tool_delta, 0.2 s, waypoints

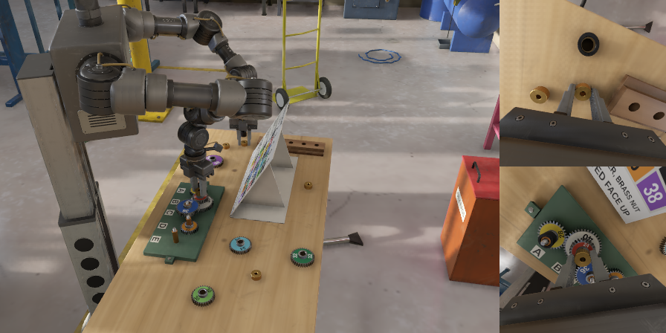R -189 907 1197, 0 100 0, 75 0 -66, 28. L -46 973 1603, 0 100 -1, 100 0 -8, 28. Base. Camera 988, -1 56 83, 100 2 0

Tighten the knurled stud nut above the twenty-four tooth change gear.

R502501501500500555472 L500501500499501500472 B500500500
